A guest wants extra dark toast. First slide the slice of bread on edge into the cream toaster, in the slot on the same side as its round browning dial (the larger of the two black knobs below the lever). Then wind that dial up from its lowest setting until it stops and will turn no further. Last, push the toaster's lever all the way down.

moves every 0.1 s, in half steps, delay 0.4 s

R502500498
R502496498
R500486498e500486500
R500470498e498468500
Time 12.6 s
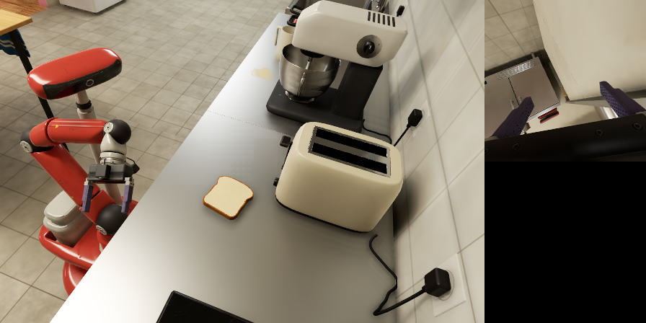C546 R426676364502547412596475488110e347683435

R502456498e500454500
R502446498e502452500
R502444498e504452499
R500452498e502456500
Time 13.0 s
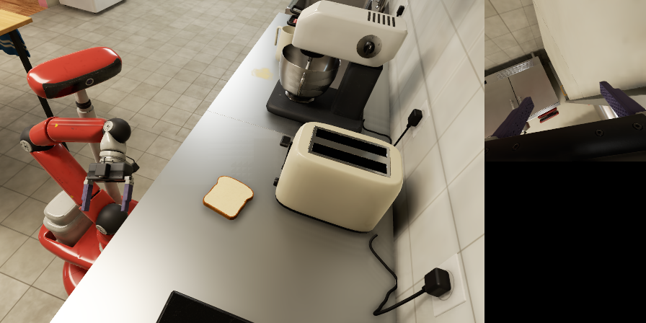C546 R426674364502547412596475488110e348682435

R502458498e500458500
R502460498e498458500
R502460498e498456500
R500456498e500456500
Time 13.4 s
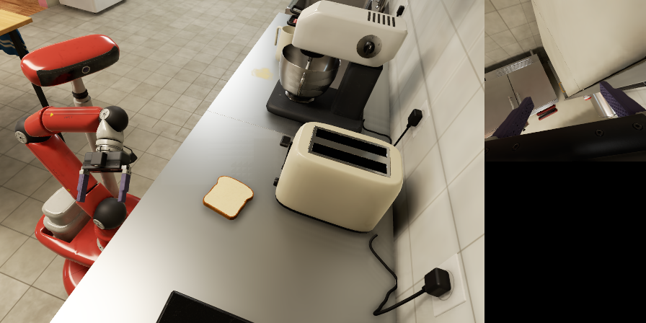C546 R426664364502547412596474488110e348672435

R500456498e500456500
R502462498e498458500
R502472498e496462503
R502484498e496478503
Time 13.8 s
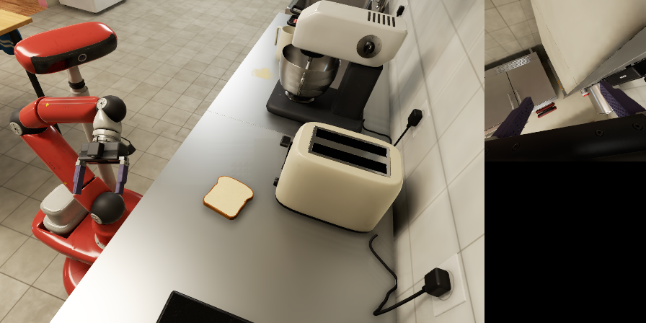C546 R426654364502547412596474488110e348663435

hold
hold
hold
hold
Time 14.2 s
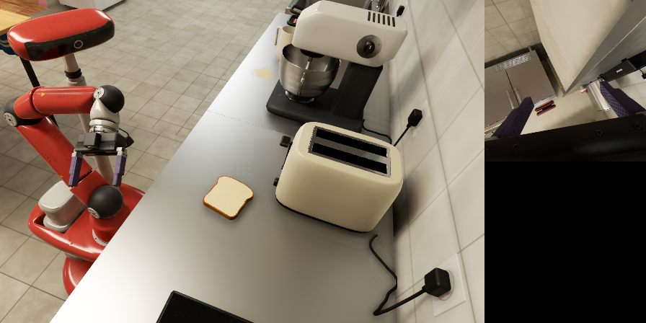C546 R426647364502547412596475488110e348654435

R510492497504498499460
R524484497508496499460
R544470498514492498460
R562456497520490497460
R580446497525486494460
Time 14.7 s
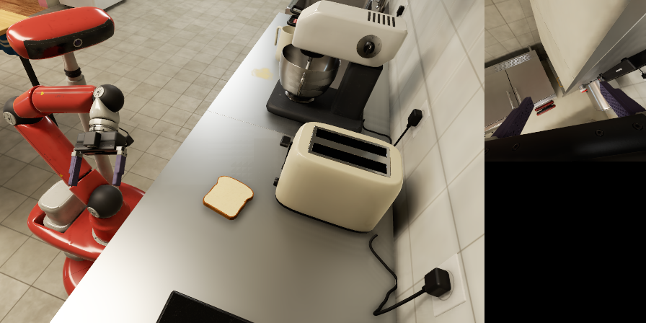C546 R426647364502547412596474488110e347653435

R593444497529484494500
R599454500533480493500
R601468502537478493500
R603484502541478492500
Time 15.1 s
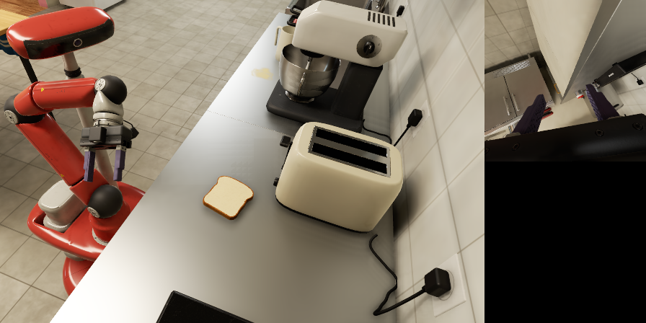C546 R434641364507555417596474491060e354647430

R607496503543476492500
R609502503543474492500
R606502506543474490500
R598502505541476490500
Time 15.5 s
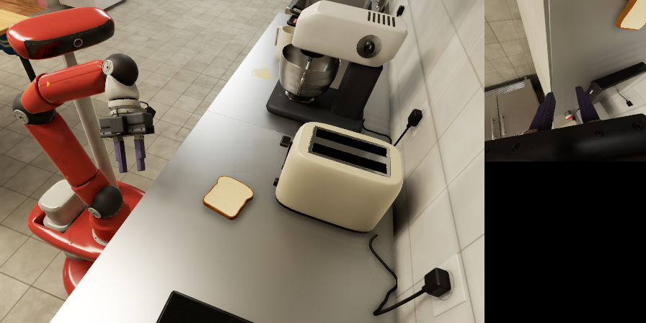C546 R454631365520572434596471497035e371636419

R581502505535480493500
R557500502525486494500
R536498501518492496500
R514498500508496497500
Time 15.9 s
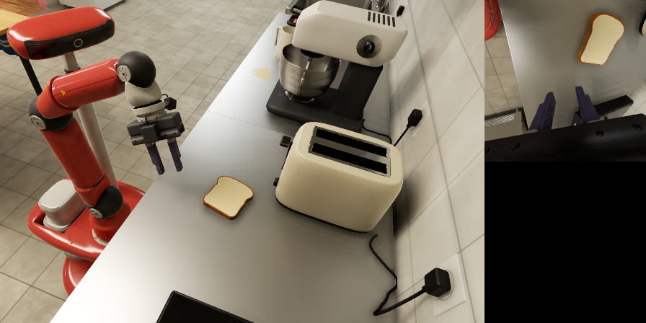C546 R476631366533587464594466504035e389630409

hold
hold
hold
hold
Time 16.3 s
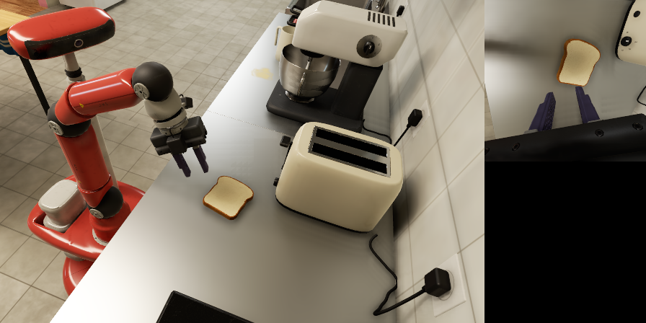C546 R489631367538591484592462507035e402629404

hold
R498498498502500500500
hold
R497500496
R498500498
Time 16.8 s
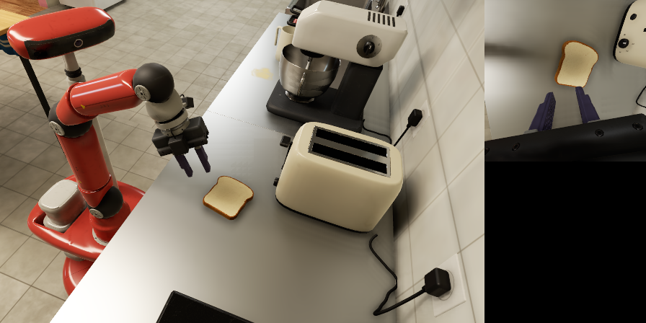C546 R490631367539591486592461507035e402629404

hold
R502500500
R518504496504498499500
R548512493510494499500
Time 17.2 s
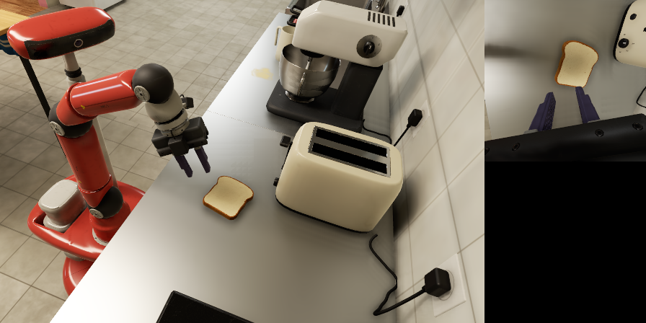C546 R490631367539591487592461507035e402629403

R578522493516492498500
R596530497518492498500
R595530503516492496500e581512485
R578524507512492496500e568512495
R548512512
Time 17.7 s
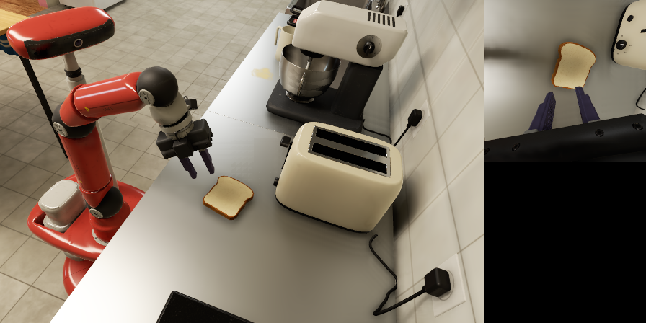C546 R492632367540591489592461507035e406629402

R518504502
hold
hold
hold
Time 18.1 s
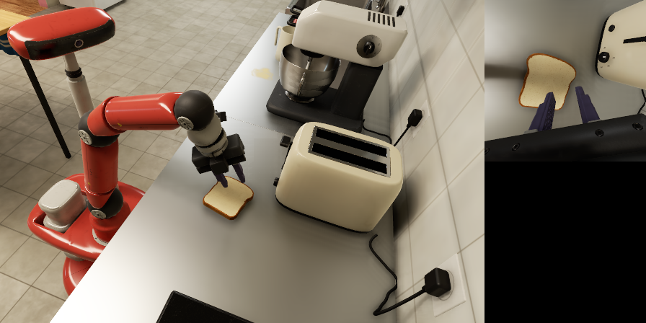C546 R513638368541591503591459508035e423631399

R498508498
R498518500
R500534500500498498500
R500544500
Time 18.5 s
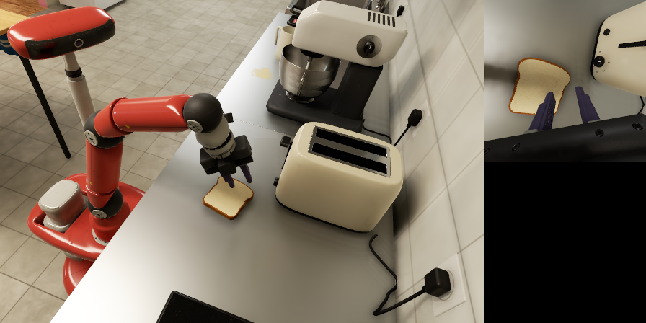C546 R516639368542591504590458509035e425631399

R500542500
R498532502
R489520506500504500500
R478508513500510500500
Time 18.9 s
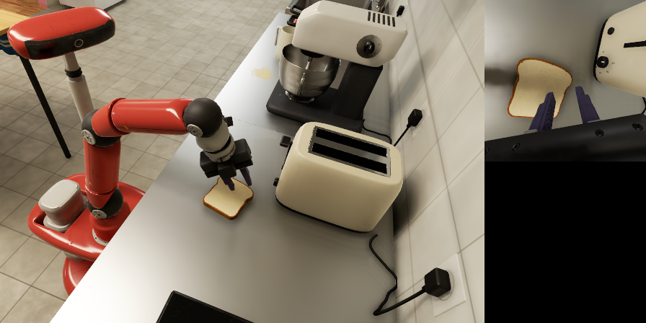C546 R516643368542591504590458509035e422630399

R465500523502518500500
R454500533502524502500
R447500538500528502500
R445500540500528502500
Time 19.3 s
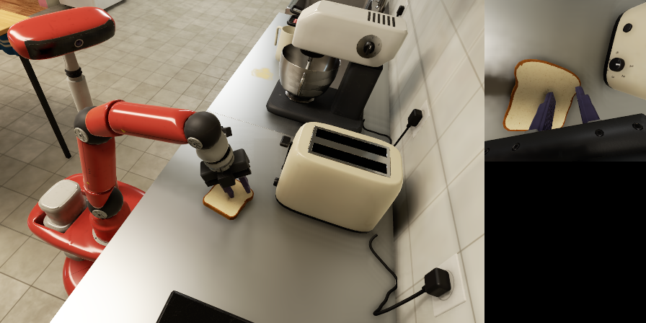C546 R516650369542591504590458509034e417630400

R443500540500528502500
R443500540500530502500
R443498540502530502500
R445500538502528502500
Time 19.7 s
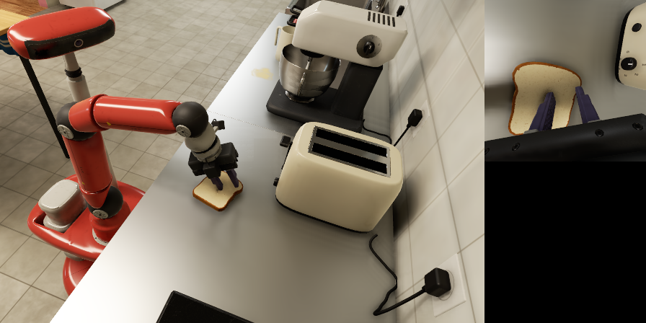C546 R508651375542591497591458494034e405628402

R445500538500528502500
R445500540500528502500
R443500540500528502500
R445500538502528502500
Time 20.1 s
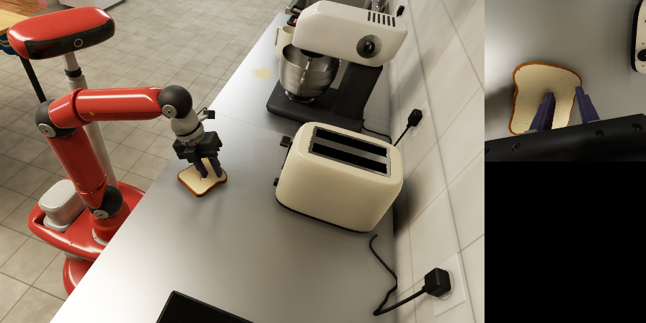C546 R496651384540591489588459475034e393629403

R454500533502524502500
R463500525500518502500
R476492515500508498500
R485484508499500492500
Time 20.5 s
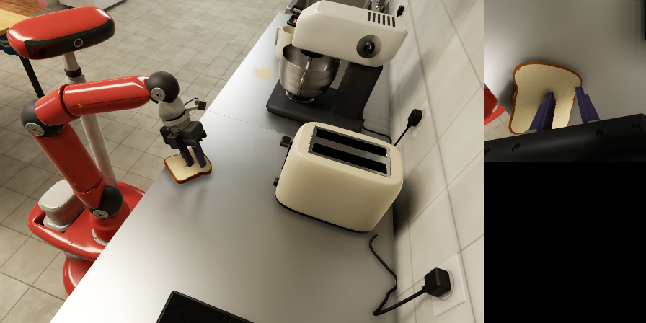C546 R485651392536591481581459458034e383631404

R484474504495492480500
R477472507490484471500
R463476513486478459500e399542484
R454486516486476454500
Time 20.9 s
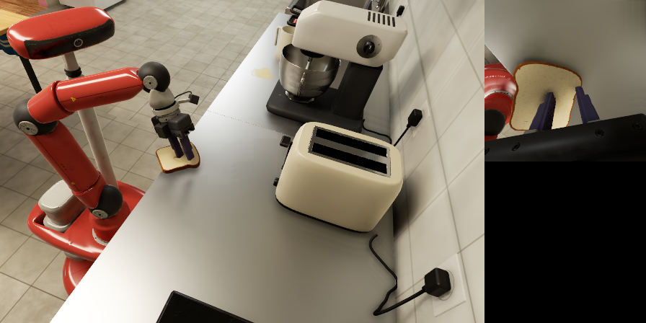C546 R477650398533591477575459447035e378632406

R446492518485474450500
R446496522483474450500
R446498522483474448500
R448500521483474448500
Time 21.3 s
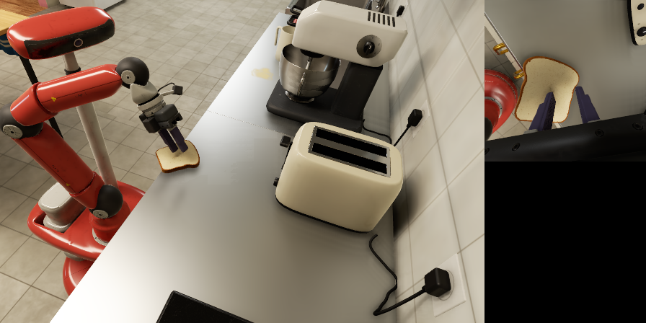C546 R473646399549584476571446455035e364637404

R456512516485474450500
R465526513486474454500
R477538507486476456500
R482542504486478459500
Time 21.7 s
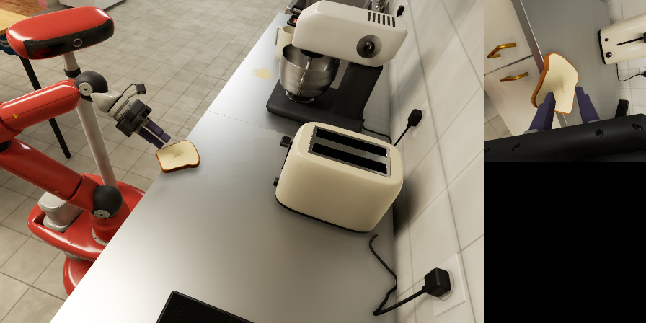C546 R461644404582553480549416477035e338655399

R488536504490484469500
R494526503493488481500
R498512502497494490500
hold
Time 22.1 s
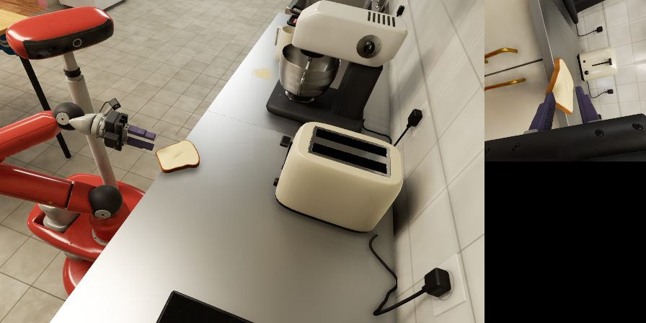C546 R453648407597524492523403492035e322678391

hold
hold
hold
hold
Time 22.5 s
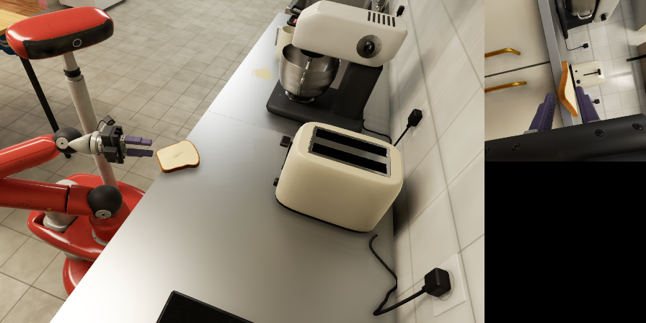C546 R451655408600504501504400500035e317690387

R504500499
R506500499
hold
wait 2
R505500495500494500500
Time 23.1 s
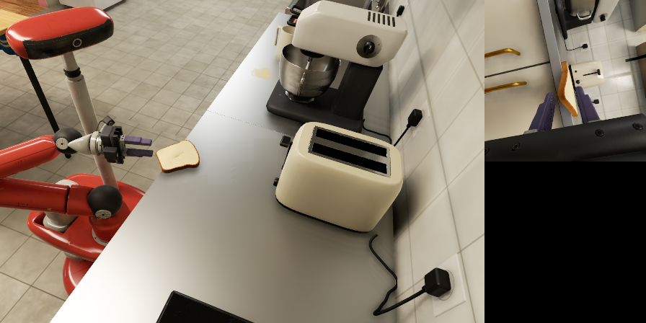C546 R451655408600503502503400500035e317690387

R513500490500490502500
R523502489500488502500
R529502492500488500500
R534502495500492500500
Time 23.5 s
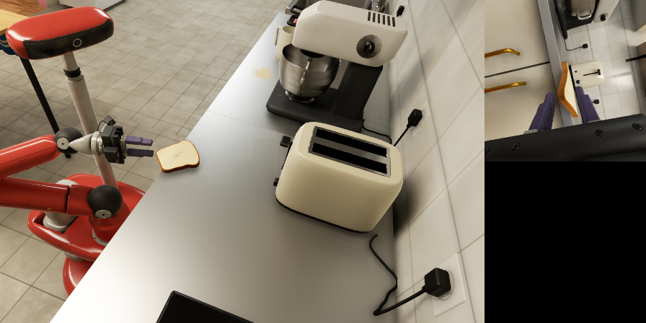C546 R451655408600503502503400500035e317690387

R534500499
R529500502
R520500501
hold
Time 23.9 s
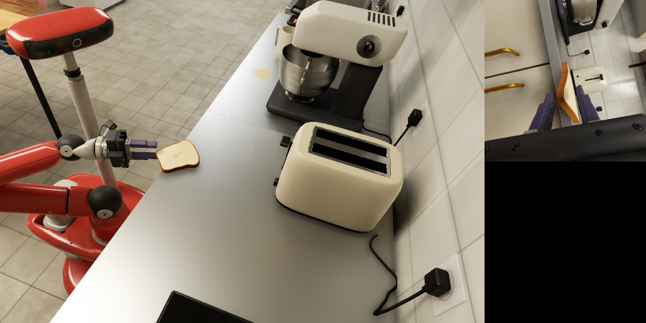C546 R456655406599503510503400500035e320687379

hold
hold
R502500500500500500473
hold
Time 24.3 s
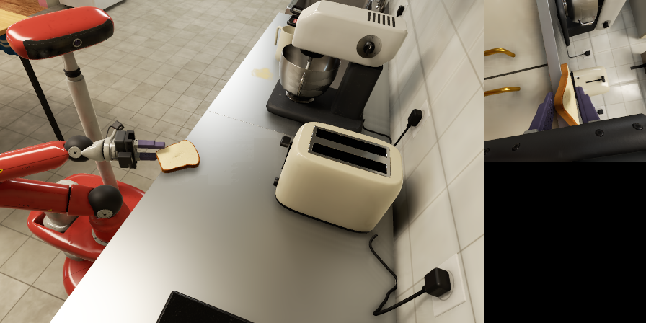C546 R461655406599503511503400501035e323680381

hold
hold
hold
hold
hold
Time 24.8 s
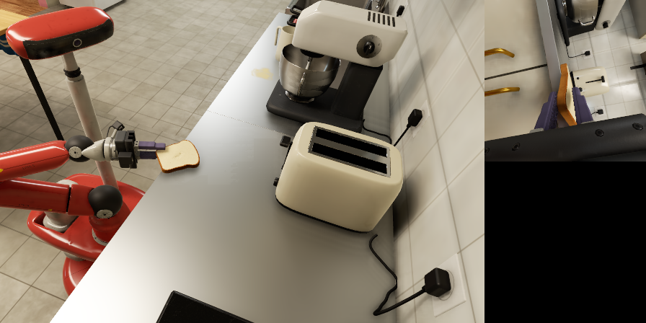C546 R461655406599503511503400501017e323680381

hold
R502496500506500501500
R502490500514500502500
R500478500529500504500
R500468500539502505500
R500460500549502505500
R500456500557502506500
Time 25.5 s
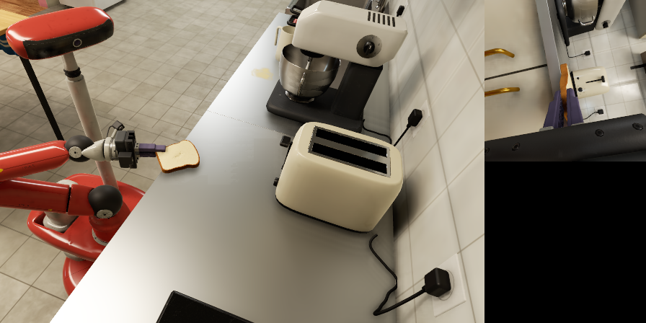C546 R461654406599503511503400499007e323680381

R506454497559506504500
R511452494559512504500
R521454491557516502500
R526454486555522503500
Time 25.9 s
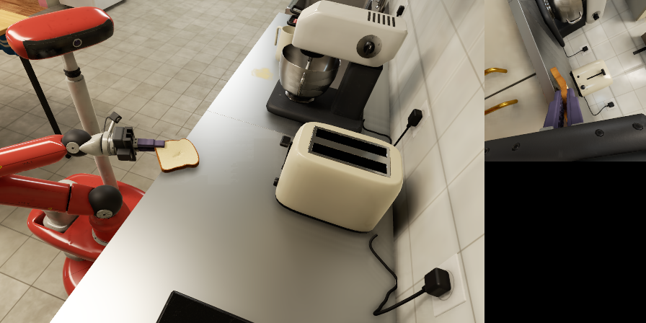C546 R461649407599504511507404473007e324678383

R532456481555526503500
R534456481555528503500
R538456481553528501500
R542456480551528501500
